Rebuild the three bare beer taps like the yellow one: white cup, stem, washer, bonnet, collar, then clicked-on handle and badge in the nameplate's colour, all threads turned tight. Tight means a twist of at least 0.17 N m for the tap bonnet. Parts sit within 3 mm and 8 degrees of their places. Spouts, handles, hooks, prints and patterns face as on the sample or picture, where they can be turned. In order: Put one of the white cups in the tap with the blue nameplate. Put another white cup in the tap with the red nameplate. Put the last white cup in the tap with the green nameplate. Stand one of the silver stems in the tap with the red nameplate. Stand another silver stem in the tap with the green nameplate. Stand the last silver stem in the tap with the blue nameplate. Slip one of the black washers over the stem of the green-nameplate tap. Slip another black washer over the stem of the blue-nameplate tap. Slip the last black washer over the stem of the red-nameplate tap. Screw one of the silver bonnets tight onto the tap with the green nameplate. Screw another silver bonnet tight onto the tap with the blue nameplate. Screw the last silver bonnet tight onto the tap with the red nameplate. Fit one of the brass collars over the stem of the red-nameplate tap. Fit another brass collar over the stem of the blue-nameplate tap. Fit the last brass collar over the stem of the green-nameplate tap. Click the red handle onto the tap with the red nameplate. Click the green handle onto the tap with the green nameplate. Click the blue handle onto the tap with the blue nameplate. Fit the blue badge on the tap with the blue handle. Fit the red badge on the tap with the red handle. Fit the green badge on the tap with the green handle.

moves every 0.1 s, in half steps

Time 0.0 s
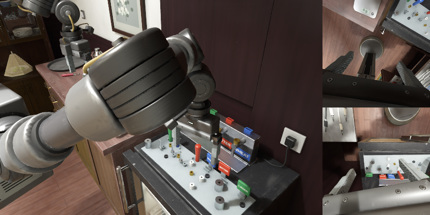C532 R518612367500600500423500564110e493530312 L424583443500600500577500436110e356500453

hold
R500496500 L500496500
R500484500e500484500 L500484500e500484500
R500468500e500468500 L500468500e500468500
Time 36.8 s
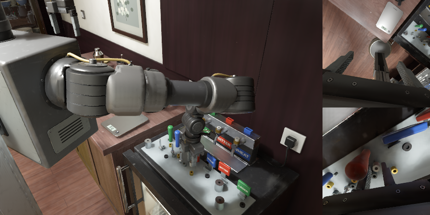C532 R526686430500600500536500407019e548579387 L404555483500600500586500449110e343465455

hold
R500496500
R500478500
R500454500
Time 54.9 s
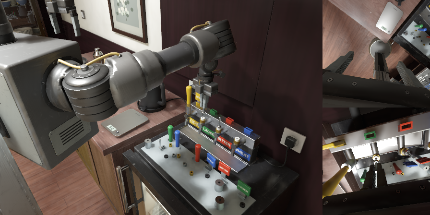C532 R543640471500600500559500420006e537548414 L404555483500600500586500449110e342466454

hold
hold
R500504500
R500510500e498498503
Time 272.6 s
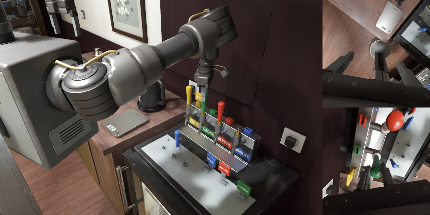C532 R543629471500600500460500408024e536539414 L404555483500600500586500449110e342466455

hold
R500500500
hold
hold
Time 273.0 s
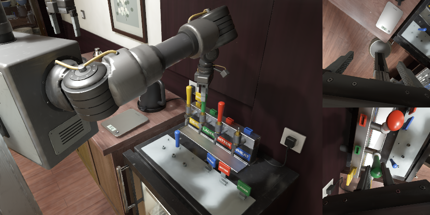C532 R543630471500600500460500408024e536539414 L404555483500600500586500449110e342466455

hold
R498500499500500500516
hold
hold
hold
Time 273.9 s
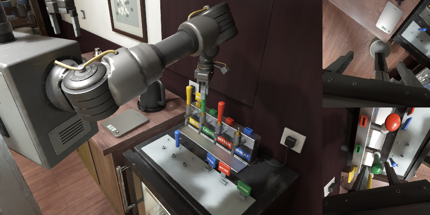C532 R543625471500600500460500408040e536537413 L404555483500600500586500449110e342466455

R484434495
R467444490
R451468485e497462485
R440504484e500478488
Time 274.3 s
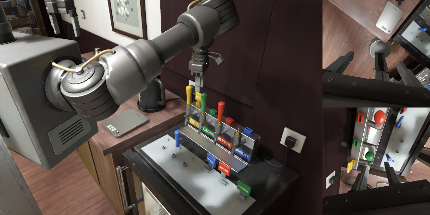C532 R535615469500600500460500408040e535529410 L404555483500600500586500449110e342466455

R436536484e505506496
R440568484e509536505
R445592487e509558512
R450606487e510574515
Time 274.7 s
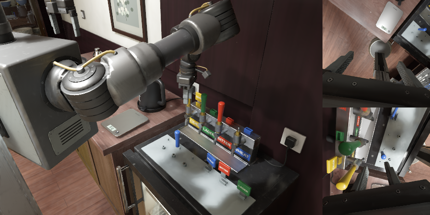C532 R523630466500600500460500408040e536535411 L404555483500600500586500449110e342466455

R454610487e502574520
R457608487
R458604489
R467586493
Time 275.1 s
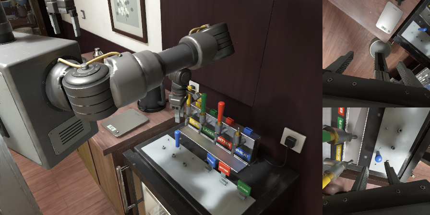C532 R514653464500600500460500408040e536550416 L404555483500600500586500449110e342466455

R481568493
R492538498
R497516498
R500502500
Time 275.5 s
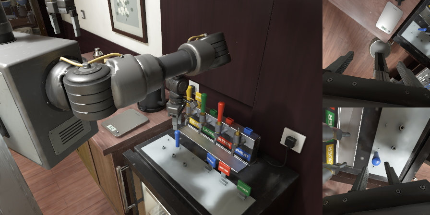C532 R512660463500600500460500408040e535557417 L404555483500600500586500449110e342466455

hold
hold
R500512500
R500534500
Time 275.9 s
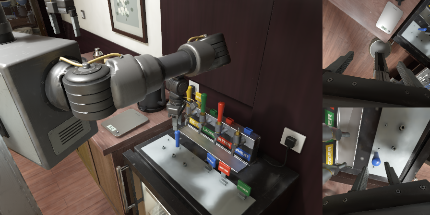C532 R512661463500600500460500408040e535558417 L404555483500600500586500449110e342466455

R500548500
R502546501
R500540500
R501534498e493520508
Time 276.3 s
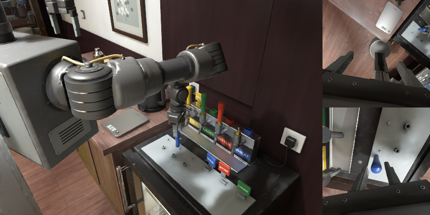C532 R512671463500600500460500408040e534565419 L404555483500600500586500449110e342466455

R501526498e494514506
R500516500e496508502
R497508501
hold
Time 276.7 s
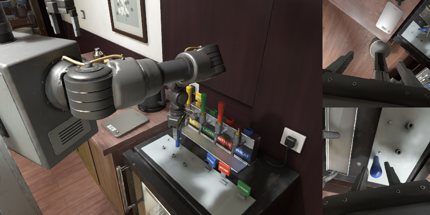C532 R512674463500600500460500408040e533567419 L404555483500600500586500449110e342466455

R500502500
hold
R500500500500500500475
R500498500
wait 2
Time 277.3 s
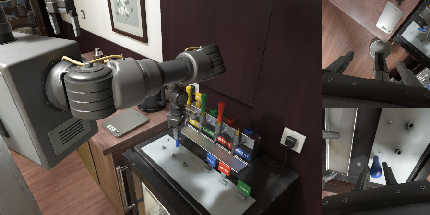C532 R512674463500600500460500408026e533567419 L404555483500600500586500449110e342466455

hold
hold
hold
R500486500
R501466498
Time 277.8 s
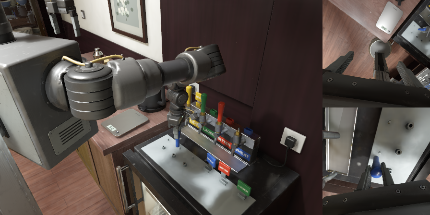C532 R512673463500600500460500408024e533566419 L404555483500600500586500449110e342466455

R513438494
R528416484
R544400477
R552400470e535424447
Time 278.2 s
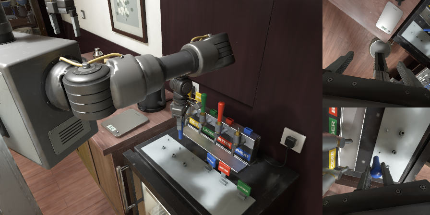C532 R517657461500600500460500408024e538555413 L404555483500600500586500449110e342466455

R560400468e531424442
R563402467e529432438
R564402465e522434439
R564400465e518436437
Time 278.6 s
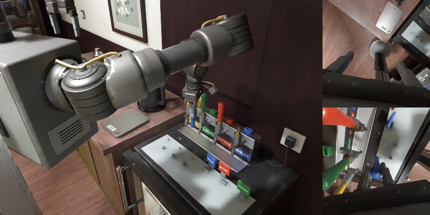C532 R530636454500600500460500408024e544540400 L404555483500600500586500449110e342466455

R565408464
R569414464
R575432462
R579450460
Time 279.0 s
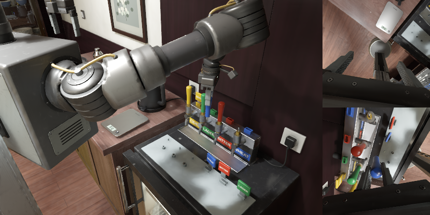C532 R545618446500600500460500408024e547531388 L404555483500600500586500449110e342466455

R586468455
R592484452e510494459
R592504452e509502464
R582518457
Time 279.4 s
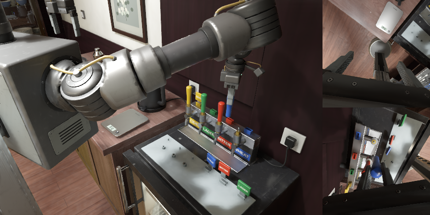C532 R563614436499600500460500408024e549530379 L404555483500600500586500449110e342466455

R557532468
R530538485
R509532496
R502516501
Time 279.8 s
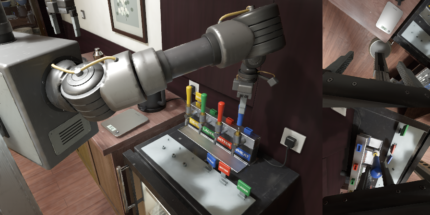C532 R572621432500600500460500408024e551534377 L404555483500600500586500449110e342466455

hold
hold
hold
R500502500
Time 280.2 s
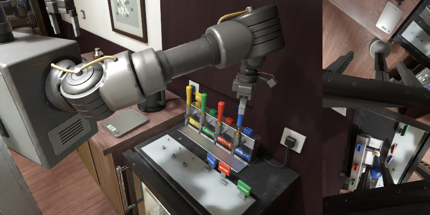C532 R572622432500600500460500408024e551534377 L404555483500600500586500449110e342466455

R500506500
R499510502
R499512502
R500512500
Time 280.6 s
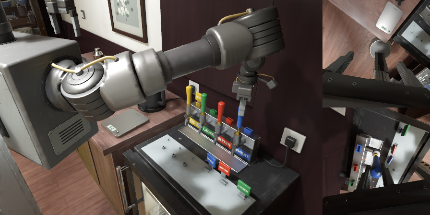C532 R572624432500600500460500408024e551535378 L404555483500600500586500449110e342466455

R500510500
R500510500
R500510500
R498512499
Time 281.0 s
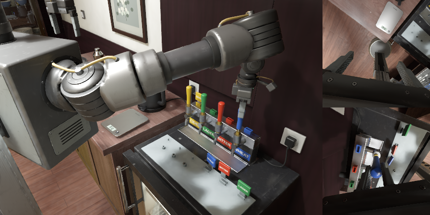C532 R572626432500600500460500408024e551537378 L404555483500600500586500449110e342466455

R498512499
R500510500
R500510500
R500510500
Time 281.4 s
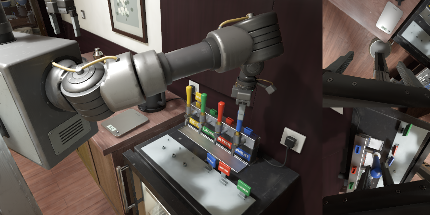C532 R572628432500600500460500408024e551538378 L404555483500600500586500449110e342466455

R500512500
R500508500
R500500500
hold
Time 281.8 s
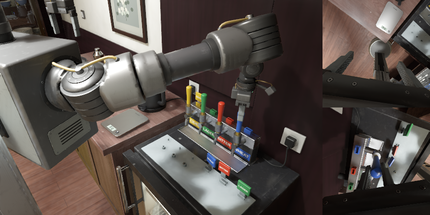C532 R572629432500600500460500408024e551539379 L404555483500600500586500449110e342466455

R500500500
hold
hold
hold
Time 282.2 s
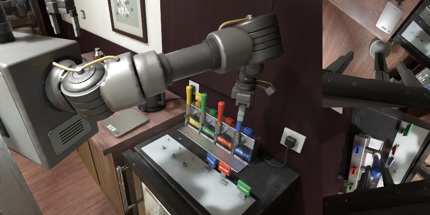C532 R572629432500600500460500408024e551538378 L404555483500600500586500449110e342466455

R498506499
R500512500
R500518500
R500524500
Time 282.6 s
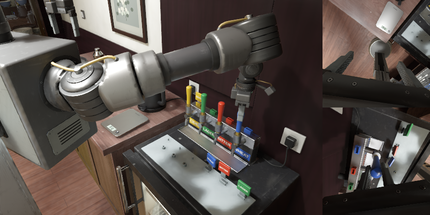C532 R571629432501600500460500408024e551539379 L403555483500600500586500449110e342466455

R501528498
R503532499
R503536499
R503538499
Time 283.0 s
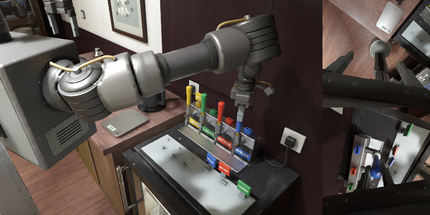C532 R571630432502600500460501408024e551539379 L403555482501600500586500449110e342466455

hold
R503540499
hold
hold
R503528499
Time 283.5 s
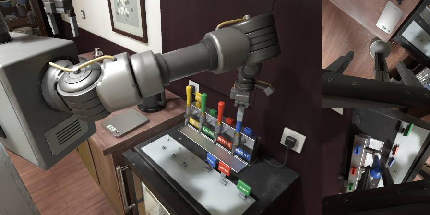C532 R571630432502600500460501408024e551539379 L403555482501600500586500449110e342466455

R503518499
R503510499
R502502501
R500498500
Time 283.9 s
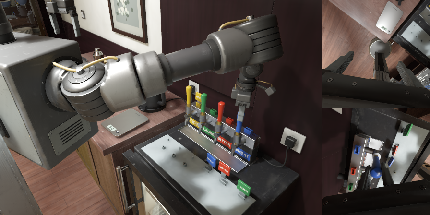C532 R572630432500600499460499408024e552539378 L404555483500600500586500449110e342466455

R500496500
hold
hold
R499496502
hold
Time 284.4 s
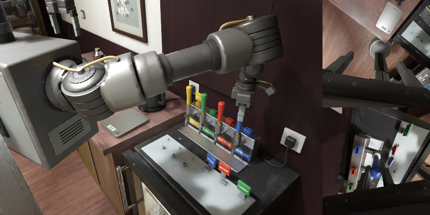C532 R572630432500600500460500408024e552539378 L404555483500600500586500449110e342466455

R498500499
hold
R498498499
hold
hold
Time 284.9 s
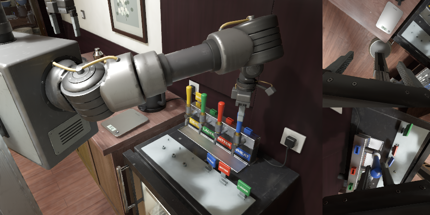C532 R572630432500600500460500408024e552539378 L404555483500600500586500449110e342466455

R500500500
hold
hold
hold
R498500499500500500513
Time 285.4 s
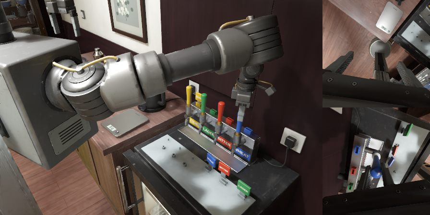C532 R572630432500600500460500408024e552539378 L404555483500600500586500449110e342466455

hold
hold
hold
R500496500
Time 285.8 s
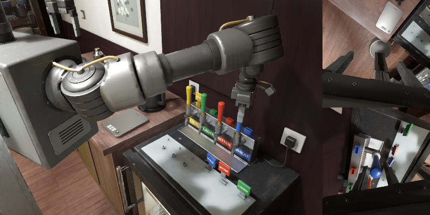C532 R572630432500600500460500408037e552539378 L404555483500600500586500449110e342466455

R500476500
R497454501
R489438498500502500500
R478434494500506500500
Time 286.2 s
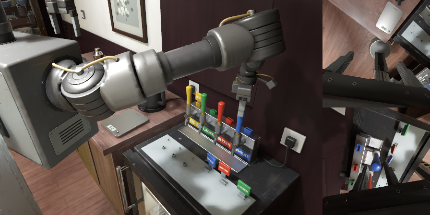C532 R571622432500600500460500408037e551535377 L404555483500600500586500449110e342466455

R460456489500510500500
R446488485500516500500
R441532482500522500500
R444566484499530502500
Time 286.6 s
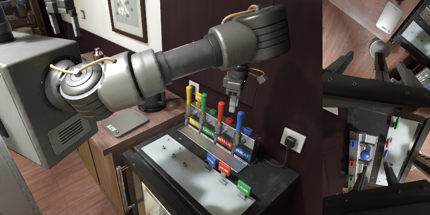C532 R561618429501600500450501413037e552534371 L404555483500600500586500449110e342466455

R451594485499538502500e510544494
R456608488500544500500e509552505
R458612489500546500500e508556507
R459612490502544501500e506564510
